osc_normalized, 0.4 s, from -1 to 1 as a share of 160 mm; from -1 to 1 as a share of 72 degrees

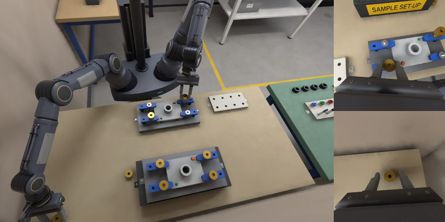R 682 -548 34, 51 -8 -85, -15 -99 0, 54. L 338 146 113, 48 -21 -85, -40 -92 0, 33. Base. Camera 769 -155 833, -45 21 -87, 34 94 6

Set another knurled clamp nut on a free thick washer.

[-0.001, -0.002, -0.041, 0.000, 0.000, 0.000, 0.01, -0.001, -0.002, -0.039, 0.000, 0.000, 0.000, 1.00, 0.000, 0.000, 0.000]
